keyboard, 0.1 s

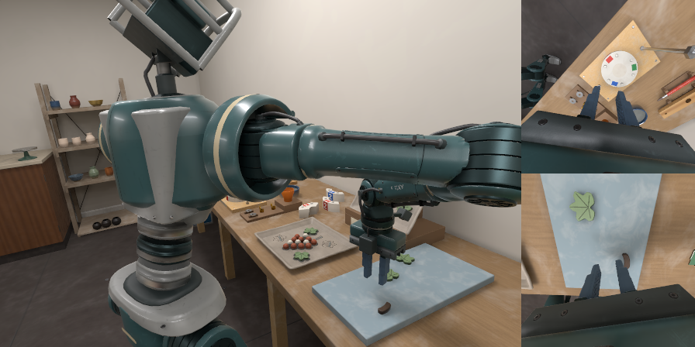R 231 443 623, -1 100 1, 63 1 -78, 28. L -160 306 1369, 1 100 0, 53 -1 85, 30. Base. Camera 528, -2 27 96, 100 8 0

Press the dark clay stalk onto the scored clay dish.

R> d3 f3 s10 e1
